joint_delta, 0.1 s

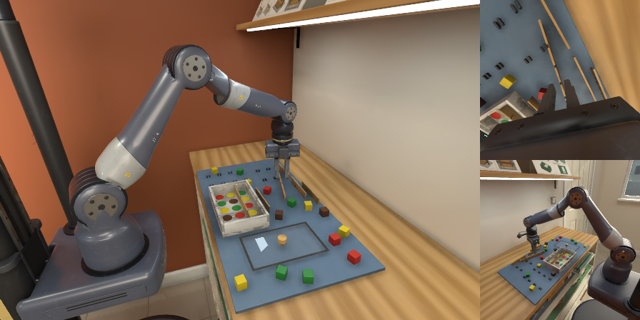R joints -16 49 64 0 67 -57, 593 155 69, 0 0 -100, 96 -29 0, 20. Torso joints 498. Base. Camera 250 -600 509, 23 88 -42, 96 -27 -5

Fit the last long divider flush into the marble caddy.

R500504502500495500500 B500500500
